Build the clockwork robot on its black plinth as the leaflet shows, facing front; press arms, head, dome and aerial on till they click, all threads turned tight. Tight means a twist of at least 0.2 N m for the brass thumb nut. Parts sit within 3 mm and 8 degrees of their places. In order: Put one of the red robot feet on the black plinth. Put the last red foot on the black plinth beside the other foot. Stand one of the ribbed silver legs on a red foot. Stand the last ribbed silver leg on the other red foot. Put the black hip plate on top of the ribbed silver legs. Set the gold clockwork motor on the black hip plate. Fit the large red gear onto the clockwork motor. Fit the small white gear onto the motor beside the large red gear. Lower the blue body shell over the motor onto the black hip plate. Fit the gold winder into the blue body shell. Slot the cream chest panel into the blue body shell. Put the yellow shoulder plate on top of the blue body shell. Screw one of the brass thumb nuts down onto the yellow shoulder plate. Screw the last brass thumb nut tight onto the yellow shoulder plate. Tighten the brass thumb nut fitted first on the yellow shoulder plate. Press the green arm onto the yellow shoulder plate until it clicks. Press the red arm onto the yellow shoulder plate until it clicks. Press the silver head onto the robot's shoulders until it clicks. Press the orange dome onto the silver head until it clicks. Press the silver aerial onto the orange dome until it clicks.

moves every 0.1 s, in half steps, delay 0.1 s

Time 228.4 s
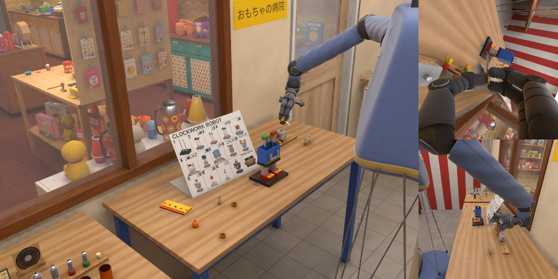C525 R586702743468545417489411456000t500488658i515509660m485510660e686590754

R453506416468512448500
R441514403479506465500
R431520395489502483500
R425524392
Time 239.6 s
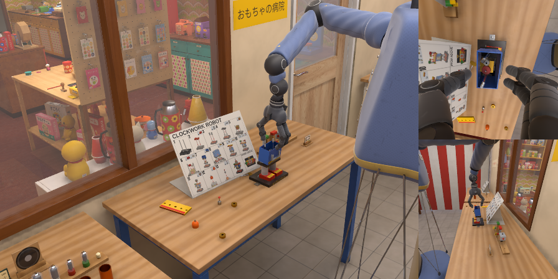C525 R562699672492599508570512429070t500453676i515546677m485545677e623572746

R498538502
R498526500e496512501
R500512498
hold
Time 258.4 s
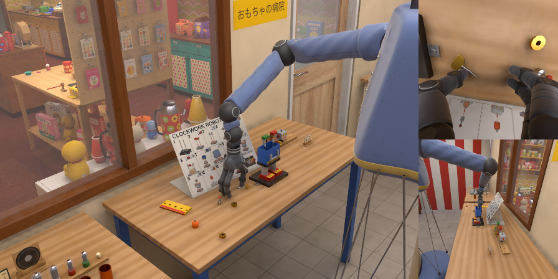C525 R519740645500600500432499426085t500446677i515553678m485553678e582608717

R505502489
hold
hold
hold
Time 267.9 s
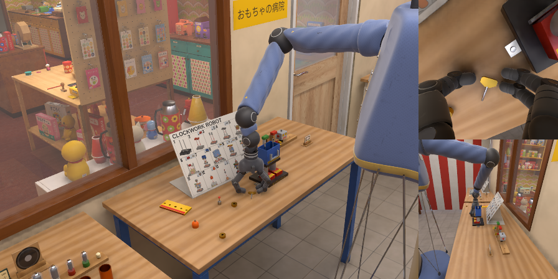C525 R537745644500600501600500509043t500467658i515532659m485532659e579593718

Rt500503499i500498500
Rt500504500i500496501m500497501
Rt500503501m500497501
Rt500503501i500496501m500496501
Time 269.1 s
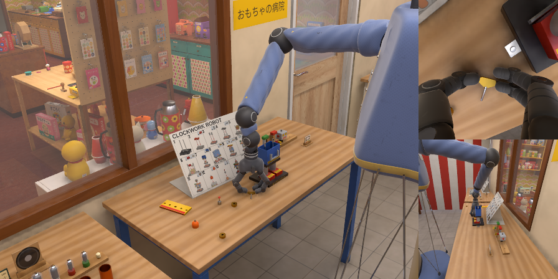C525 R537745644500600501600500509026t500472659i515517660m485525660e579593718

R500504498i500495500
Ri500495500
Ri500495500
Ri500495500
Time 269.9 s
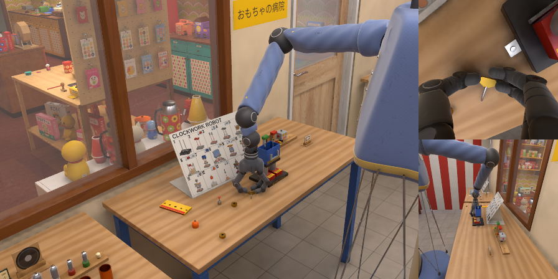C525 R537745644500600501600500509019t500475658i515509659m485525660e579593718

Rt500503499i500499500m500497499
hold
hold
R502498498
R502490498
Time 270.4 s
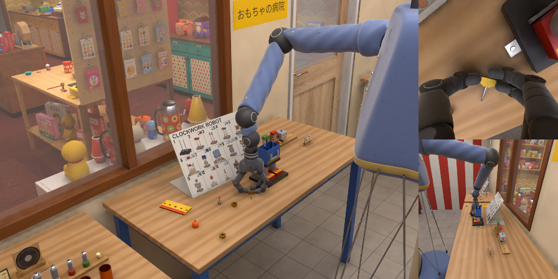C525 R537745644500600501600500509018t500475659i515508659m485525660e579593718

R500474498
R500454498
R500422498500492500500t500502499i500501500m500497499
R500394498500484500500e507414514
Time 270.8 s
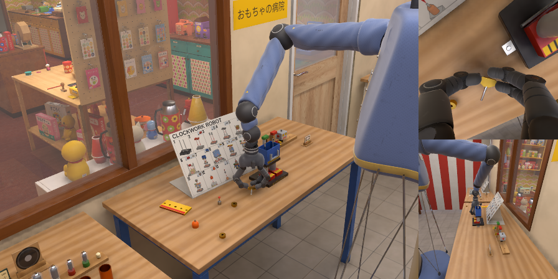C525 R537734644500600500599500512018t500476658i515508659m485525660e580586720

R499378504500476498500
R500374508500468498500m500496499
R499376524500464498500i500499500
R497382542500462498500t500504499i500498500m500494498e542400521
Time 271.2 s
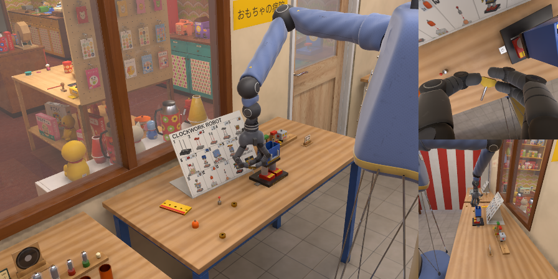C525 R537706647499600500594501534018t500476658i515508659m485525660e586564724

R495404571500460498500t500505499i500497500
R494432595500460498500i500497499m500493497
R491470615500460498500t500506498m500492497
R490500623500460498500e562484534
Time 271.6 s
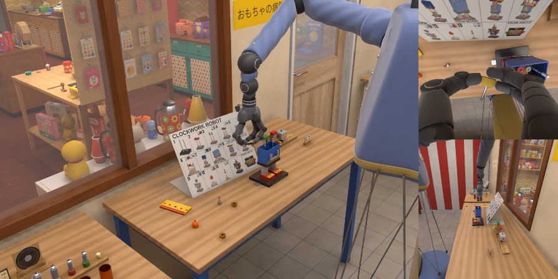C525 R535691664499600500582501558016t500477659i515505658m485525661e597552730

R494526620500462498500e558510535
R501540611502464500500e561550542
R514558587502470500500e560582544
R525572557502476500500e541578529
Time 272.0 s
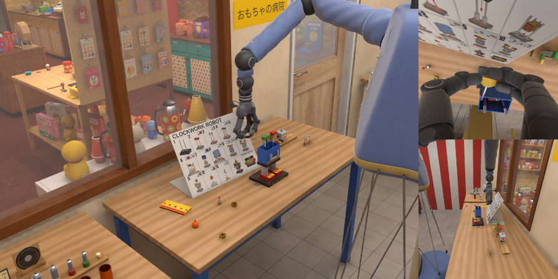C525 R535697690500600499562500578015t500477659i515505658m485525661e611555739

R531574519502482500500
R529566488502488502500
R525548477
R521532480
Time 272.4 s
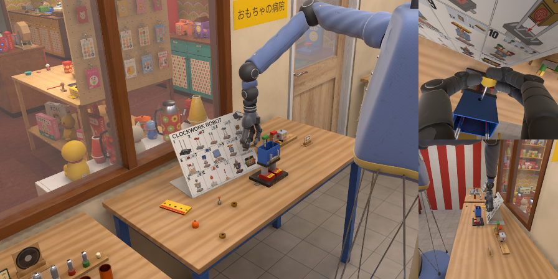C525 R542713692500600500552500586015t500477659i515505658m485525661e616570743

R510516490t500504498
R505506495500500500500t500502499i500501501m500493497
hold
R501502496
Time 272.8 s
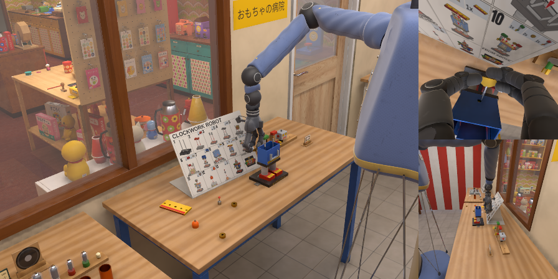C525 R543715692500600500552500585016t500477659i515505658m485525661e617571743

hold
hold
hold
R499500496504500499500
R497500493508500500500
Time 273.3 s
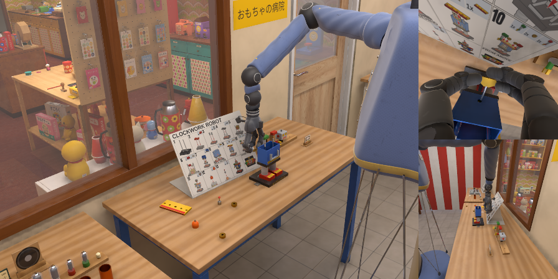C525 R543716691500600500552500585016t500477659i515506659m485525661e615571743

R498502491508500500500
R502502492507498497500
hold
R501500496
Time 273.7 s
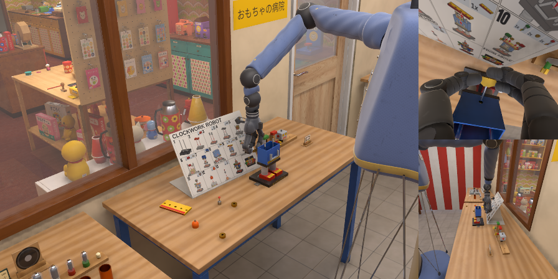C525 R543716691501600505551495586016t500477659i515506659m485525661e612571741

R503500495
R504500493
R504500493
R506500493
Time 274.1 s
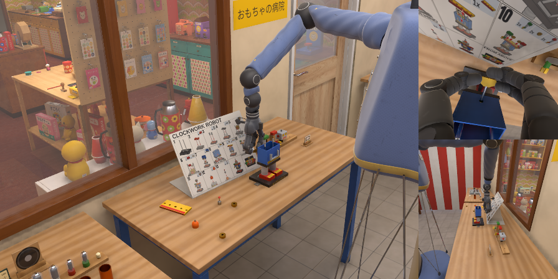C525 R543716690501600505551495586016t500477659i515506659m485525661e611571741

hold
hold
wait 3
R502500498
R504500499500502502500
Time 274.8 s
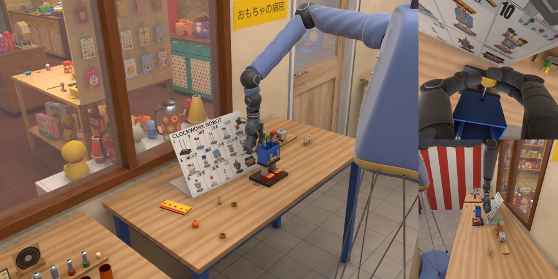C525 R544716689501600505551495586016t500477659i515506659m485525661e611571741

R505500497
R505500495
R504500493
R506500493
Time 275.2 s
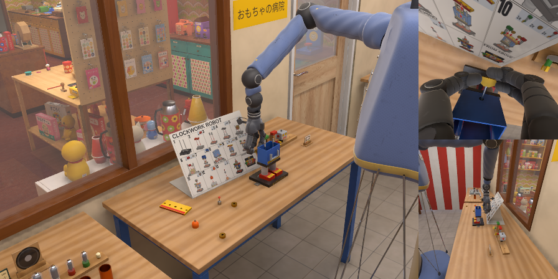C525 R545716689501600505552495585016t500477659i515506659m485525661e613571742

R506500491
R506500491
hold
hold
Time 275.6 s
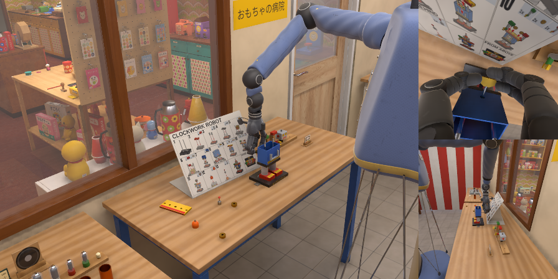C525 R546716688501600505552495585016t500477659i515506659m485525661e613571742

hold
R505500495
R508500492
R508500492
R506500491498500498500
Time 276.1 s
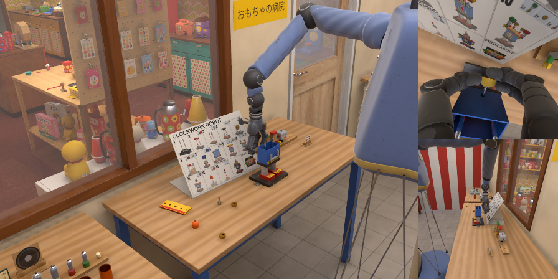C525 R547716687501600505552495585016t500477659i515506659m485525661e613571742

R506502491
R506502491498500498500
R508502492497500497500
R506502493497500497500
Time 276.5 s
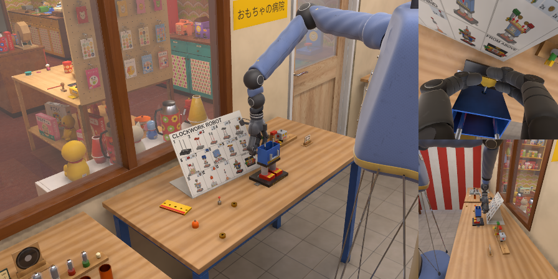C525 R548716686502600504552496585016t500477659i515506659m485525661e613571742

R503502497497500497500
R500502498498500498500
hold
R501500496
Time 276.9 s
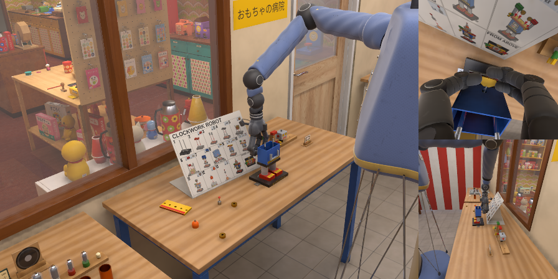C525 R548717685504600501552497585016t500477659i515506659m485525661e613572742

hold
hold
R503500497t500502499m500495498
R503502497t500501500m500498499
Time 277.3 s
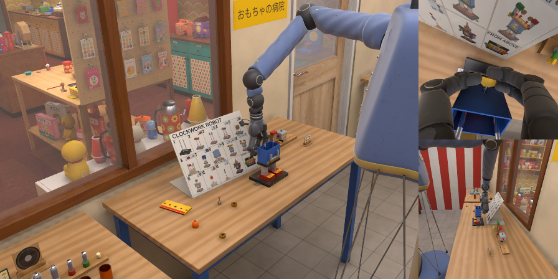C525 R548717685504600501552497585016t500477659i515506659m485525661e613572742

Rt500499500i500501500m500501500
Rt500498500i500503500m500502500
Rt500496500i500504500m500504500
Rt500495500i500505500m500505500
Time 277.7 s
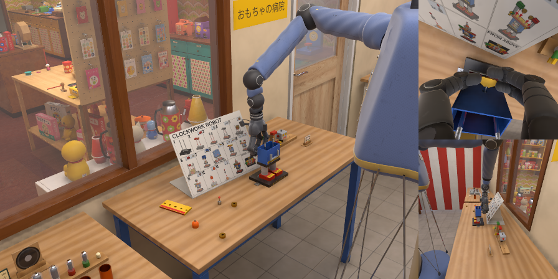C525 R549717685504600501552497585020t500474659i515508659m485527661e613572742

Rt500490500i500520501m500511503
Rt500490501i500524501m500511507
Ri500520501m500506503
Rt500497500m500499496
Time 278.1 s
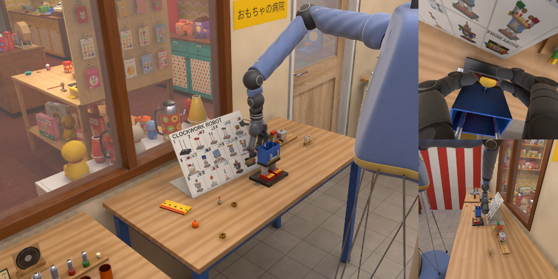C525 R549717685504600501552497585048t500464660i515530660m485538666e613572742

hold
Rt500501499m500498496
R500498498i500501500
R498486502e502486500
R495472505e504476501
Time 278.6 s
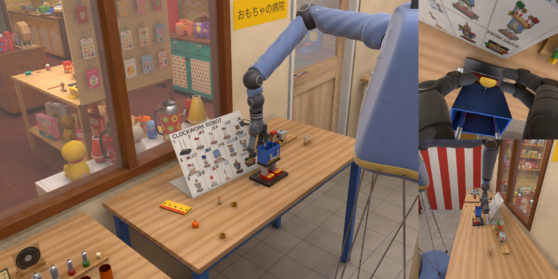C525 R549716685504600501552497585048t500464659i515534660m485534660e613571742

R493468505
R493472505
R498486502
R498496498
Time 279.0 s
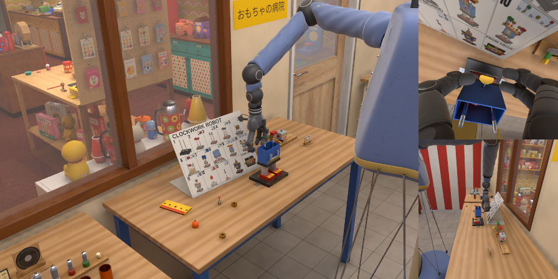C525 R547710687504600501552497585048t500464659i515534660m485534660e614567742

R500500498
R500500498
R500496498t500504500i500496500m500496500
R498476500t500511500i500488500m500488500
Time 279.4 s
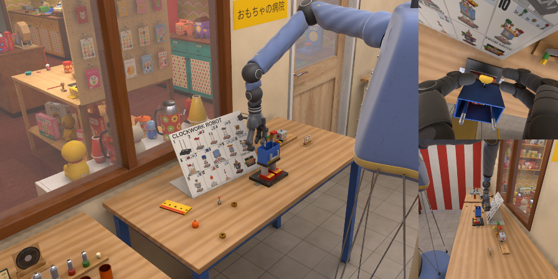C525 R547710687504600501552497585047t500464659i515534660m485534660e614567742

R500458508500504500500i500488500m500488500
R518460529502512500500t500507500i500493500m500493500
R543476548502522500500t500504498i500498498m500498498
R570498566500538500500t500499500i500497500m500496500e595500535
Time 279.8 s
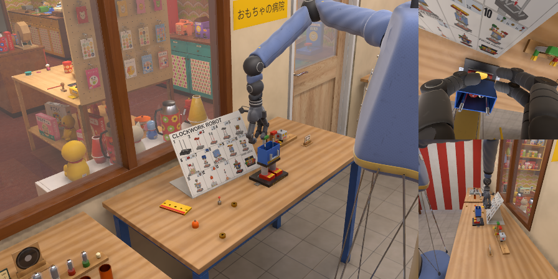C525 R551702693504600502560496580025t500475658i515523660m485523660e624563746

R587516580502552502500t500501500i500497500e615510537
R594524584502562502500t500503501i500497501
R595528582502568502500t500503499i500498499m500497499
R594530584502572502500t500509495i500492496m500492496
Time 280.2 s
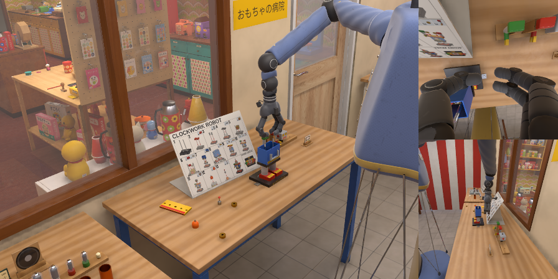C525 R569706709503600500586497551020t500477659i515520660m485520660e644566752

R594530584503574503500t500501499i500499499m500499499e630526514
R594528584502576502500t500504499i500496499m500497499e622518506
R594528584502576500500t500497503i500504503m500504502
R596530584502574500500t500498502i500503502
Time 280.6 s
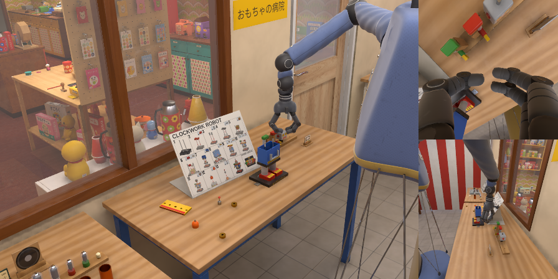C525 R592713731502600500599498488012t500481657i515516658m485516659e680573755

R594530584502570502500
R591526579502562502500
R588526576502556502500
R574522565502542500500
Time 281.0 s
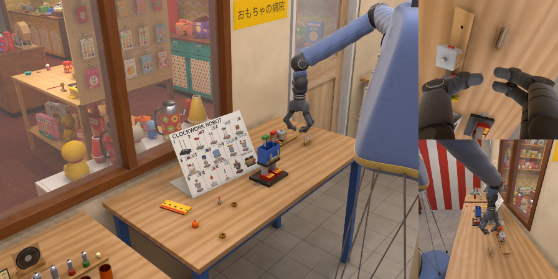C525 R613719749500600500581500442017t500479658i515519660m485519660e704578752

R560518552500530500500
R543514536502520500500
R530510523502510500500
R514504511502504500500
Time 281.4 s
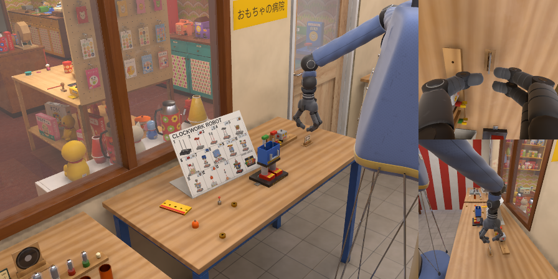C525 R623723758500600500571500429017t500479658i515519660m485519660e714579749

R505500503
hold
hold
hold
R503518497500502500500
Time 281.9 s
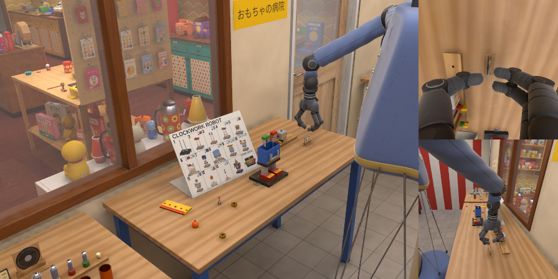C525 R624723759500600500570500429017t500479658i515519660m485519660e714579749

R503538497e487514503
R503548497e483524502
R503548497
R501536496500500500500
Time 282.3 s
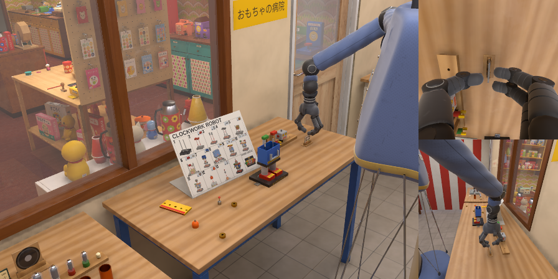C525 R625731759500600500570500428017t500479658i515519660m485519660e711583750

R501524496
R500512498
hold
hold
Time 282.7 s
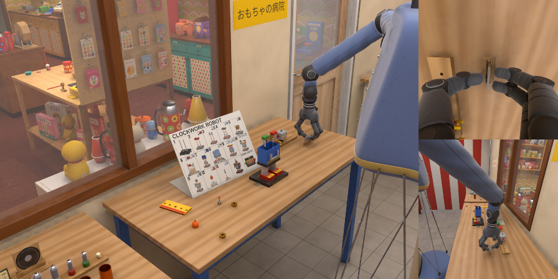C525 R625736759500600500570500428017t500479658i515519660m485519660e709584751

Rt500505500i500496500m500496500
Rt500506500i500495500m500495500
Ri500495500m500495500
Rt500504500i500495500m500495500
Rt500503500i500495500m500495500
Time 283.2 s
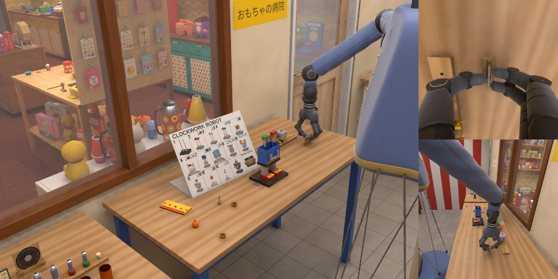C525 R625736759500600500570500428007t500485658i515514660m485514660e709584751

Rt500503500i500495500m500495500
Rt500504500i500495500m500495500
Rt500500499i500500499m500500499
Rt500501498i500499498m500499498
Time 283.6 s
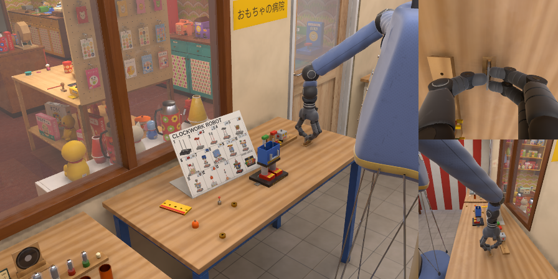C525 R625735759500600500570500428001t500487659i515511660m485511660e709584751

Rt500503497i500497498m500497498
hold
Rt500504498
Rm500497499
hold
Rt500504498m500496498
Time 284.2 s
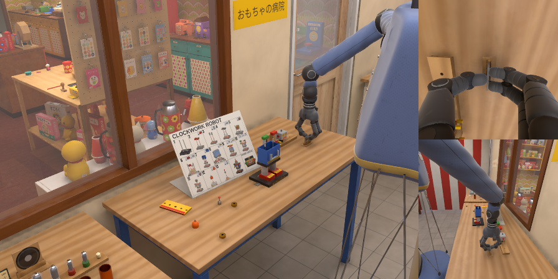C525 R625736759500600500570500428000t500487658i515510660m485510660e709584751

R501496496
R501474496
R500450492
R490438463
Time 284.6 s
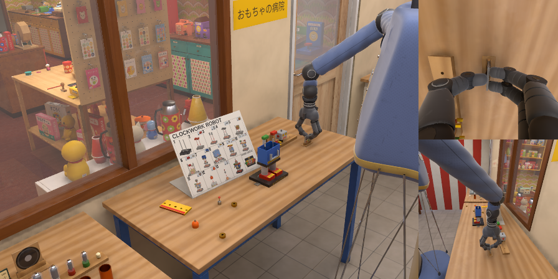C525 R624732759500600500570500428000t500487658i515510660m485510660e712582750

R478436430
R467442405
R459450389e469492510
R458458380e452488514
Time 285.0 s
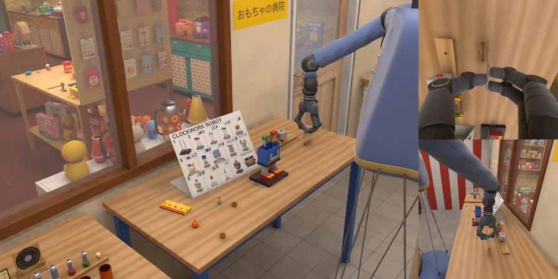C525 R619718742500600500569500428000t500487658i515510660m485510660e711581750

R459458378
R459458377
R459460377
R455460380
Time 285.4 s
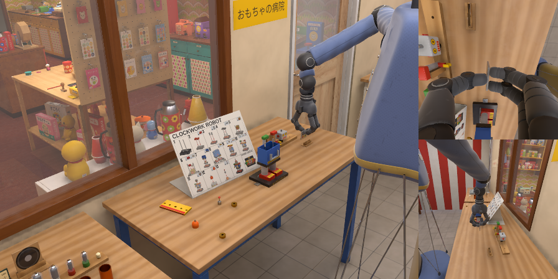C525 R609709716500600500569500428000t500487658i515510660m485510660e696579753

R452458383i500496498e391486513
R445458386e375480510
R440456389e364482503
R429456394
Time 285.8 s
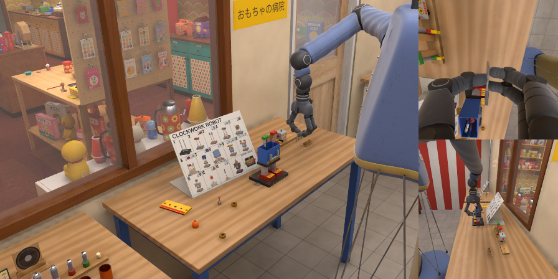C525 R597699691500600500569500428000t500487658i515510660m485510660e669576755

R420458405
R411462421500498500500e361476478
R407474437e373472472
R420502452498500500500e396468471
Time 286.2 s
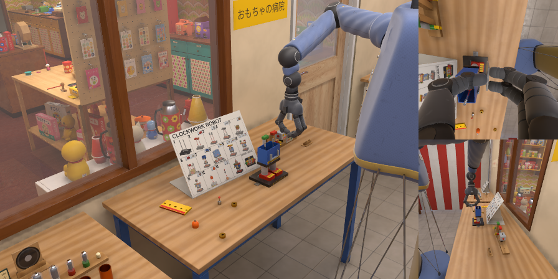C525 R578690672500600501570500429000t500487658i515510660m485510660e636571750

R442528467e422478475
R469536481
R490532492
R500522498
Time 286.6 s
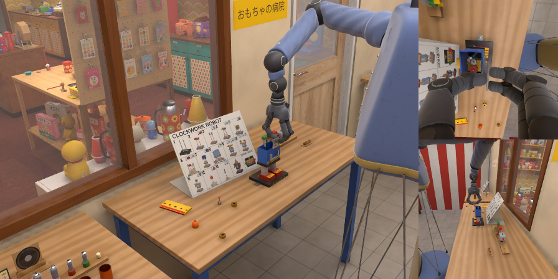C525 R568694667501600500570499428000t500487658i515510660m485510660e624569746

hold
R501502496
hold
hold
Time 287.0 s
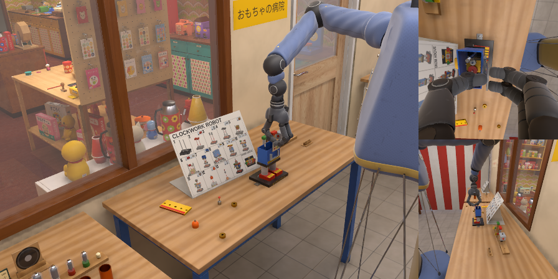C525 R567697667501600500570499428000t500487658i515510660m485510660e624571746

hold
hold
R497502503498498498500
R492504507495498495500
R492506507495500495500
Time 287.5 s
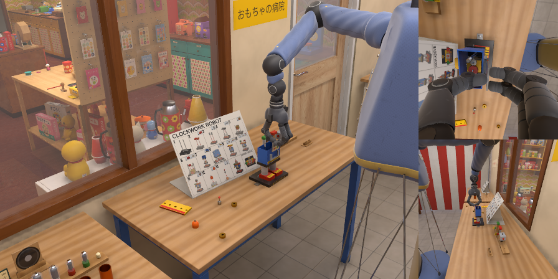C525 R566698668503600498570497429000t500487658i515510660m485510660e625571747

R495506505497500495500
R496504501
R498506498
R501508496
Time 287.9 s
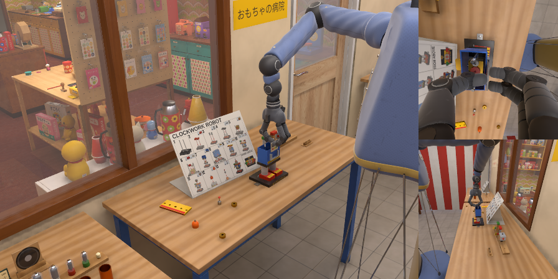C525 R565699669505600496570494429000t500487658i515510660m485510660e624572747

R503510497
R503508497
R500506498
R500504498
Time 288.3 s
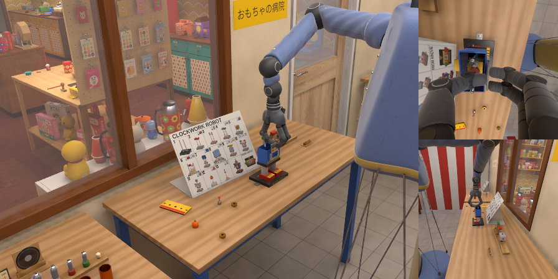C525 R566700669505600496570494429000t500487658i515510660m485510660e624573747

hold
hold
R500510498498500500500
R500518498
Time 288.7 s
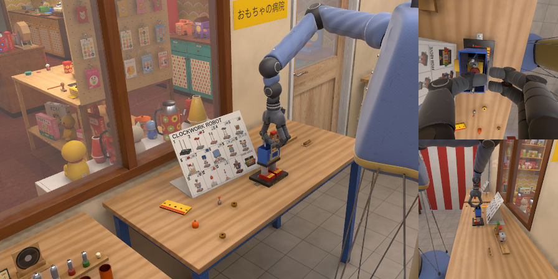C525 R566701669505600496570494429000t500487658i515510660m485510660e624573747

R502514498
hold
Rt500503500
hold
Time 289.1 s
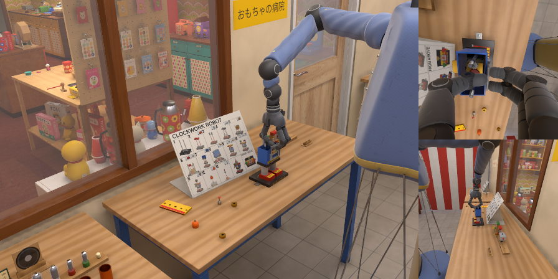C525 R566703669505600496570493429000t500488658i515510660m485510660e624575747

Rt500502500m500497499
Rt500501500i500499500m500499500
Rt500499500i500501500m500501500
Rt500498500i500502500m500502500
